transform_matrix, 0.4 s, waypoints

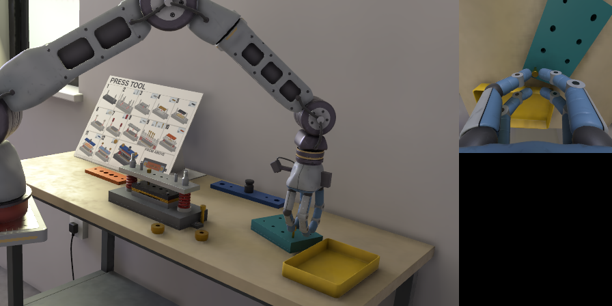R 913 -237 859, 0 0 -100, 87 50 0, 10, tips 19 -13 146, 18 13 147, -18 15 147, -18 -14 146. Camera 214 -1160 1308, 46 85 -25, 89 -46 8
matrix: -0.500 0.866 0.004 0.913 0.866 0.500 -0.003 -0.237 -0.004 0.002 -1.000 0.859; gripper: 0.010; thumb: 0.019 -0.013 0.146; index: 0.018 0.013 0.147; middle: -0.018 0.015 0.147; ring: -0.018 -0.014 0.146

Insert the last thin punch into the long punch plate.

matrix: -0.500 0.866 0.004 0.913 0.866 0.500 -0.003 -0.237 -0.005 0.002 -1.000 0.856; gripper: 0.009; thumb: 0.019 -0.013 0.147; index: 0.018 0.012 0.146; middle: -0.018 0.007 0.147; ring: -0.018 -0.006 0.147
